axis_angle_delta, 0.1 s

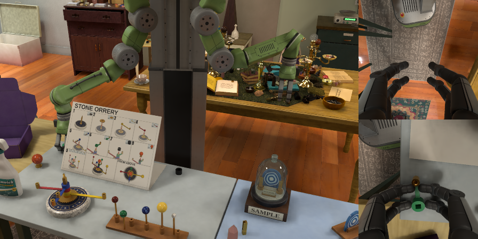R 214 -456 -2, 1 -1 -100, 99 -15 1, 4, tips 18 -13 130, 18 8 131, -18 20 131, -18 -21 130. L 22 480 195, 0 0 -100, -98 18 0, 40, tips 18 28 147, 18 -28 147, -18 -28 147, -18 28 146. Base. Camera 1533 123 847, -88 -6 -46, -7 100 0

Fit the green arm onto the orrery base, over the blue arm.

right position: 0.0 0.0 -0.1; gripper: 0.0; thumb: 0.0 0.1 -0.1; index: 0.0 -0.5 -0.3; middle: 0.0 -0.6 -0.3; ring: 0.0 0.6 -0.3
left position: 0.0 0.0 0.0; rotation: 0.31 0.95 0.02 0.1; gripper: 4.0; index: 0.0 -0.1 -0.1; middle: 0.0 -0.1 -0.1; ring: 0.0 0.0 0.0
base: 0.0 0.0 0.0
